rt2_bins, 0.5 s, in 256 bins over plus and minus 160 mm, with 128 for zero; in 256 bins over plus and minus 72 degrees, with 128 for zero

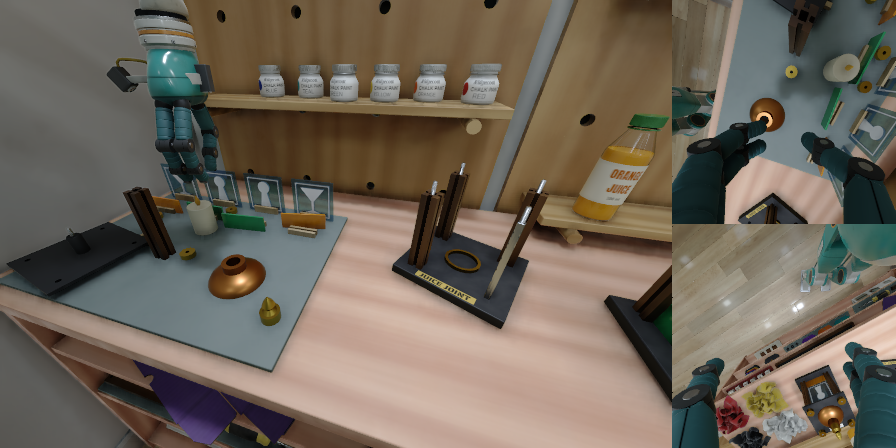R 269 -326 386, 0 0 -100, 0 100 0, 126, tips 0 -75 146, 12 74 147, -12 74 147. L 287 471 192, -4 -4 -100, 70 71 -5, 37, tips 0 27 146, 12 -27 147, -12 -27 147. Base. Head 45 32. Camera 171 63 319, 60 60 -53, 71 -71 0

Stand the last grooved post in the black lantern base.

0 128 128 128 128 128 128 0 128 128 128 128 128 128 128 128 128 72 193 120 128 128 103 179 128 128 128 128 128 128 128 128 128 128 128 128 128 128
